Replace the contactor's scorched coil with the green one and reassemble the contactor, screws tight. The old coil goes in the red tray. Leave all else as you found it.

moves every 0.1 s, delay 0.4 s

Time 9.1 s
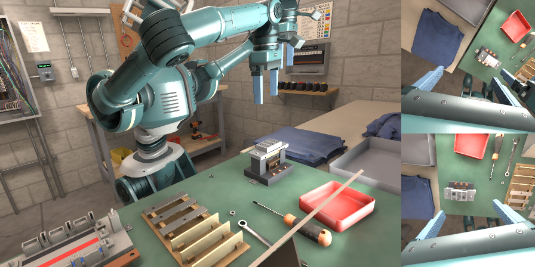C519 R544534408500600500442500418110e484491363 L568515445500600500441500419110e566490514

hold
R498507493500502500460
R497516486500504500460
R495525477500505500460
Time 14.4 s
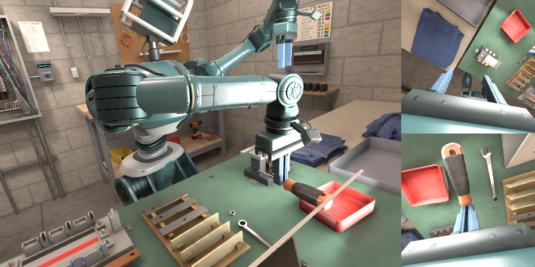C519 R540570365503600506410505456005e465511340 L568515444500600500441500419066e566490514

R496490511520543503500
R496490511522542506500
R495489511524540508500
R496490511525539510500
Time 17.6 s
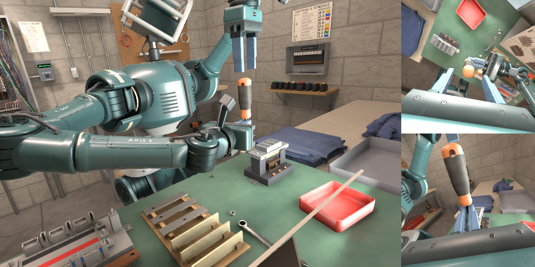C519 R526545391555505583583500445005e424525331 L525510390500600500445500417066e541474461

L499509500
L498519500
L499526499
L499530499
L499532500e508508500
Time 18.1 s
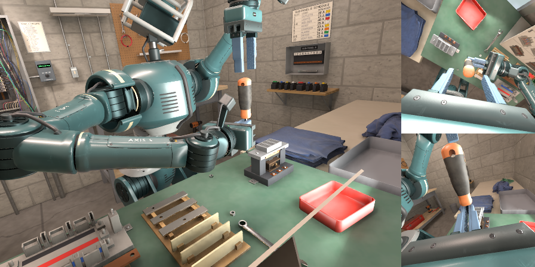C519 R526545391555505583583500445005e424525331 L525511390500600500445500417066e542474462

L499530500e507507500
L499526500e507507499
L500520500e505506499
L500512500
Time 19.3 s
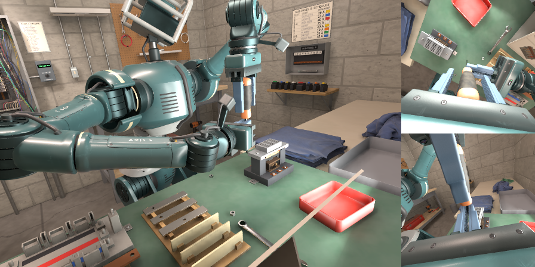C519 R526545391555505583583500445005e424525331 L524534390500600500445500417060e548480461

hold
hold
hold
hold
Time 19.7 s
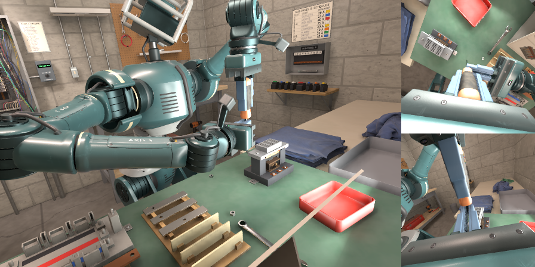C519 R526545391555505583583500445005e424525331 L525534390500600500445500417030e548480461

hold
hold
R500500500500500500539
hold
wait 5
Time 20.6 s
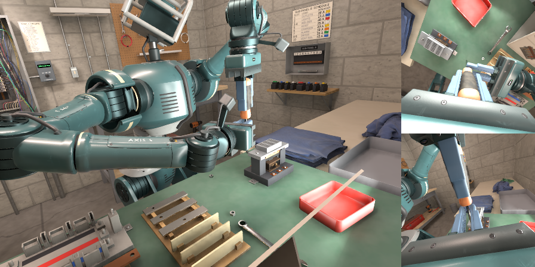C519 R526545391555505583583500445016e424525331 L524534390500600500445500417030e548480461

hold
R496500495
R489499485
R482500477495499497526
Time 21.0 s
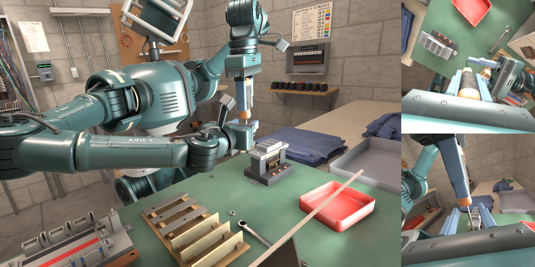C519 R526545391555505583583500445044e424525331 L524534390500600500445500417030e548480461

R476502474486498493500
R475505478475496488500 L500500501500504500500
R479508488466493483500 L501500503500512500500
R482510495461490480500 L503500505500521500500
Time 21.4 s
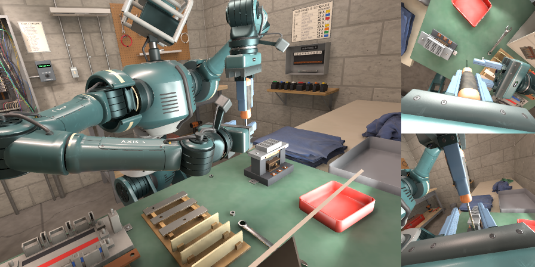C519 R523545387555506583584499445044e421525331 L525534390500600500445500417030e548480461

R482510497460486480500 L504500506500530500500
R482510496460482482500 L504500508500540500500e510507505
R482510495461479484500 L505500509500548500500e511508506
R482510495463477485500 L506500510500552500500e512511506
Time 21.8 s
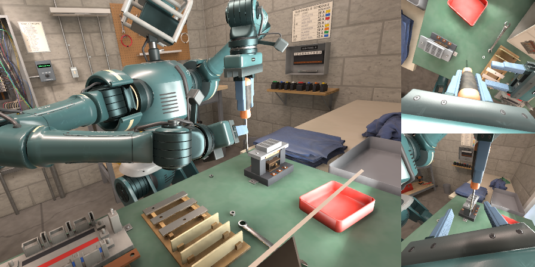C519 R512548379551532579582453466070e409522334 L525534391500600500431500428030e550482462

R481510494465474486500 L506501511500554500500e512513506
R481509494466471488500 L506500511500555499500e512513506
R481508494467469491500 L506500511500555500500e511512506
R481508494469467494500 L506500511500554500500
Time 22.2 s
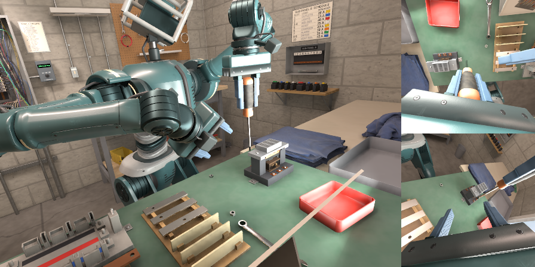C519 R504552376542563565565429527070e406519335 L527534395500600500401500490030e555486465

R481508493471465496500e507491498 L506500510500554500500
R480507493473463498500e510488499 L506501510500555500500
R480506493474461501500 L506501511500555500500
R481506493476462503500 L506500511500555500500e508509509
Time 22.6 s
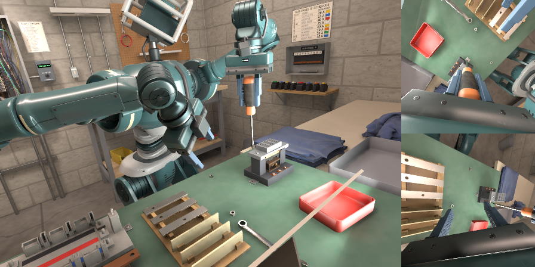C519 R495556373527586544527450582070e407517335 L530534400500600500426500567030e560492468

R483505494480465505500 L506500510500554500500e505499511
R485503495485470506500 L506500511500555500500e505500511
R489502496490478505500 L505500511500554500500e504498512
R494502497493487503500 L505500510500551500500e504500510
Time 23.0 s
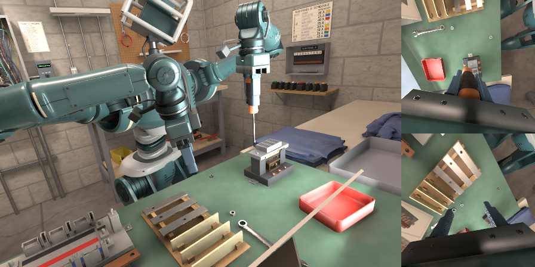C519 R487559370510598517473487595070e411513334 L532534405500600500500500600030e564497471

R498501499497495501500 L505499508500544500500e505505507
L504500506500535500500e503499508
L502500504500525500500e501495508
L501500503500515500500e500497505
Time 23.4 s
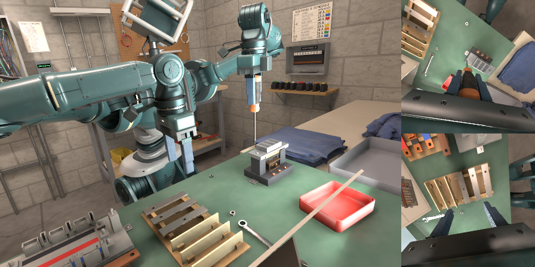C519 R482560368501600500442500581070e415511333 L535535409500600500573500568030e566497476

L501500501500507500500
hold
hold
hold
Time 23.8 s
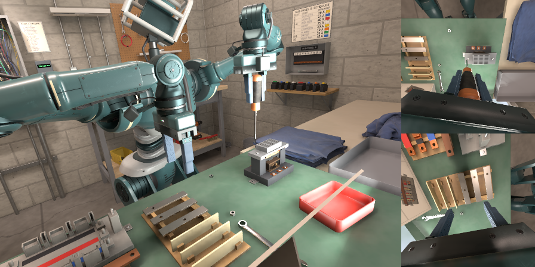C519 R482560368500600500441500581070e415510333 L536535411500600500593500536030e566496478

hold
L497506505
L495511508499499500500
L497512506
L499511502
L499510500
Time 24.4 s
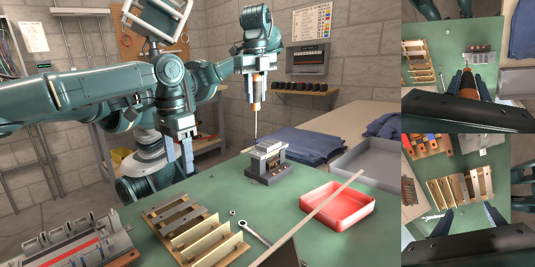C519 R482560368500600500441500581070e415511333 L536535412500600500595500533030e567497479

L499509500
L500505500
hold
hold
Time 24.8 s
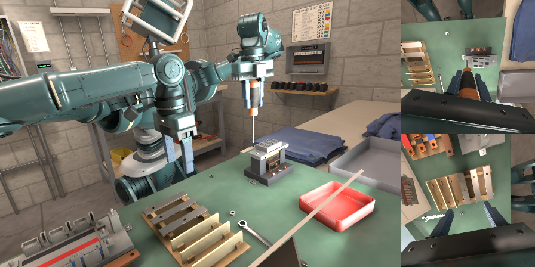C519 R482560368500600500441500581070e415511333 L535540414500600499594500533030e568499480

hold
hold
L500503501
L499506501500496500500
L497505499500476500500
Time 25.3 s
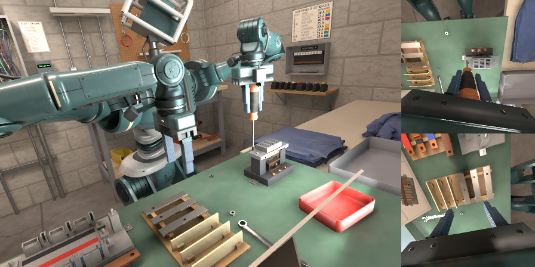C519 R482560368500600500441500581070e415511333 L534542414500600499594500533030e568500480

L496502496500455500500e495488498
L495502494500445500500e494486497
L496502493500443500500e493486496
L499501493500443501500e493486497
L501501492500442501500e493487497
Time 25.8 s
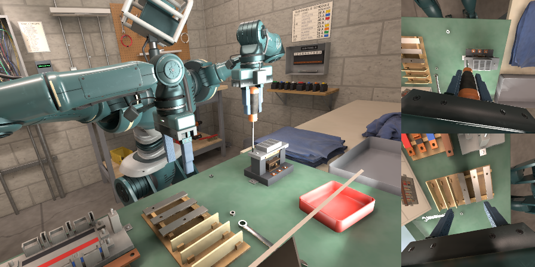C519 R482560368500600500441500581070e415511333 L534544414500600499583500556030e568498480

L501501492500442500500e493488497
L503501493500444500500e493488498
L505501494500444500500e493487500
L506501496500443500500e492487500
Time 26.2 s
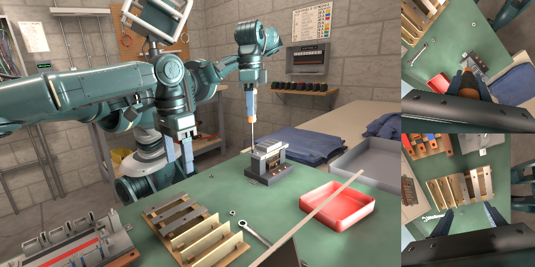C519 R482560368500600500441500581070e415511333 L533544411500600500522500598029e565494479

L506501497500443500500e492487501
L507501498500443500500e493487502
L508501500500443500500e492486503
L508501501501443500500e492487504
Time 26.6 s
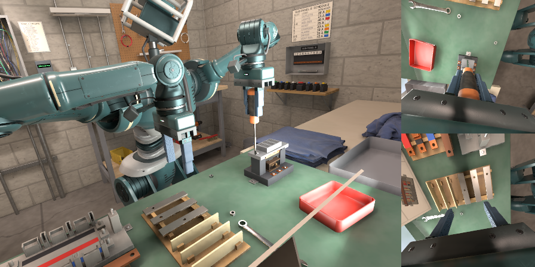C519 R482560368500600500441500581070e415511333 L534544408500600500439500579029e562488478

L507501503501443500500e492487504
L506501504500443500500e491485506
R500500500 L504500506500444500500e490484507
L503500507501444500500e488484506
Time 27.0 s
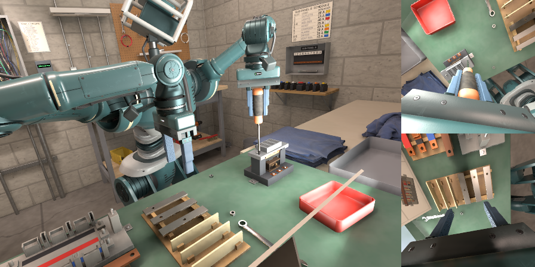C519 R482560368500600500441500581070e415511333 L537544407500600500400500493029e558481479

L502500506500444500500e486484506
L501500507500443500500e485483506
L499500508500443500500e490488506
L498500506500447500500e497495505
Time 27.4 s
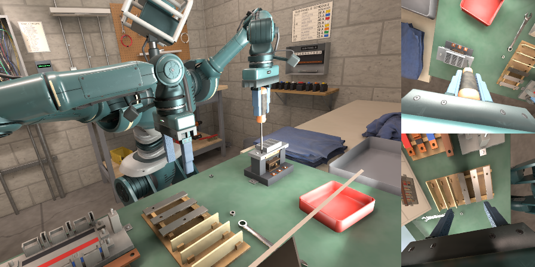C519 R482560368500600500441500581070e415510333 L539544409499600500433500426029e555475482

L499500503500467500500e500499503
hold
hold
hold
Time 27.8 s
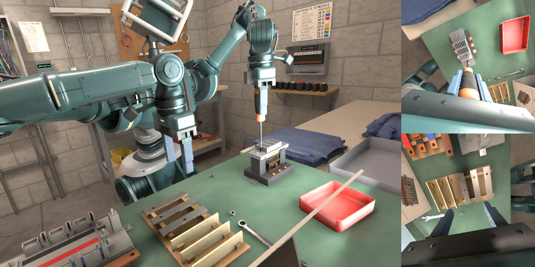C519 R482560368500600500441500581070e415511333 L539544413500600500523500403029e549469485

L500496501
L501492501500504500500
L502493497500524500500
L503497494500545500500
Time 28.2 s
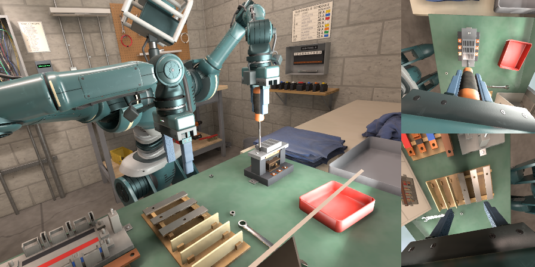C519 R482560368500600500441500581070e415511333 L539544413500600500541500409029e549469485

L502500493500555500500e514517493
L500500493500556500500e511515492
L498499493500557500500e510515491
L497499493500557500500e510515492
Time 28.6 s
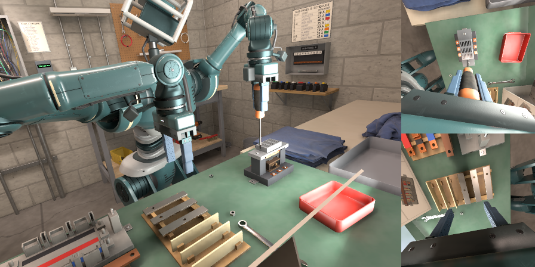C519 R482560368500600500441500581070e415511333 L540541412500600500506500400029e553472485

L495500494500557500500e508515492
L494500495500557500500e507514492
L493499497500557500500e507513493
L492499498500557500500e507513494
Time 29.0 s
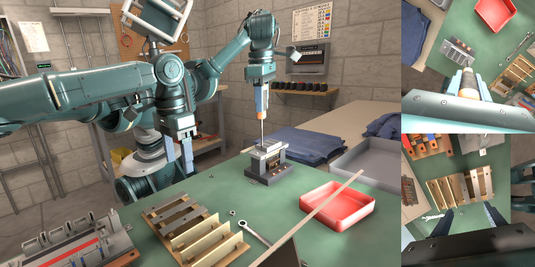C519 R482560368500600500441500581070e415510333 L540541409500600500428500431029e557479481

L492500500500557500500e506513495
L492499502500557500500e506512497
L493499504500557500500e506512499
L493499505500556500500e506512499
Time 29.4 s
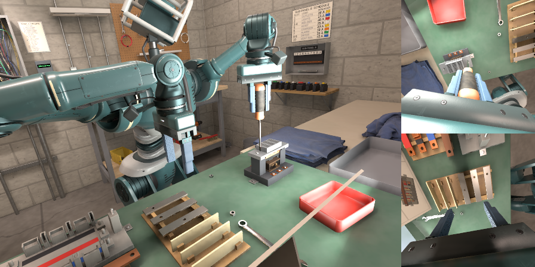C519 R482560368500600500441500581070e415510333 L537541407500600500401500511029e561485478

L494500506500556500500e507513500
L496499507500557500500e507512502
L498499508500557500500e507512504
L499499508500556500500e506512502
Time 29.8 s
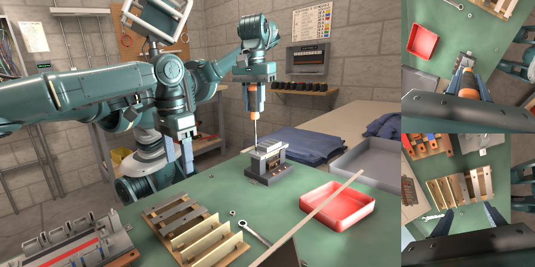C519 R482560368500600500441500581070e415511333 L534541408500600500436500577029e563489477

L501500508500557500500e507513504
L503500507500557500500e506513503
L504499507500557500500e506513503
L505499506500553500500e505512503
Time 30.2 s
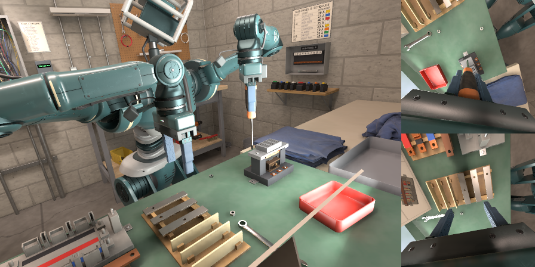C519 R482560368500600500441500581070e415511333 L532540412501600500517500598029e566495478

L503500503500533500500
hold
hold
hold
